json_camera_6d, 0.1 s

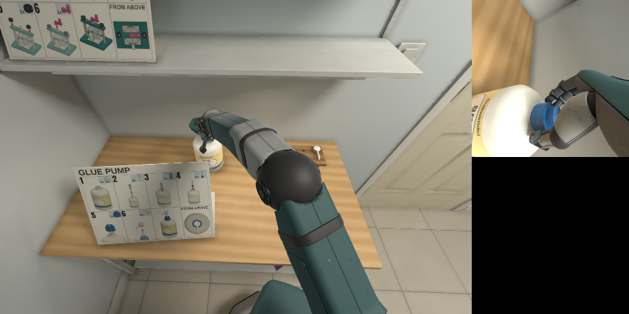R -125 -91 845, 20 29 94, -81 -49 32, 52, tips 15 13 125, 21 80 126, 4 80 125. Base. Head 34 50. Camera 779, 0 -64 -77
{"arm": {"position": [-0.125, -0.091, 0.845], "rotation": [-0.554, 0.821, -0.135, -0.809, -0.493, 0.321], "gripper": 0.052, "thumb": [0.015, 0.013, 0.125], "index": [0.021, 0.080, 0.126], "middle": [0.004, 0.080, 0.125]}, "base": [0.000, 0.000, 0.000], "head": [0.593, 0.875]}

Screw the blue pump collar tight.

{"arm": {"position": [-0.125, -0.090, 0.845], "rotation": [-0.555, 0.820, -0.135, -0.808, -0.494, 0.322], "gripper": 0.045, "thumb": [0.015, 0.018, 0.125], "index": [0.022, 0.074, 0.126], "middle": [0.004, 0.075, 0.125]}, "base": [0.000, 0.000, 0.000], "head": [0.590, 0.873]}
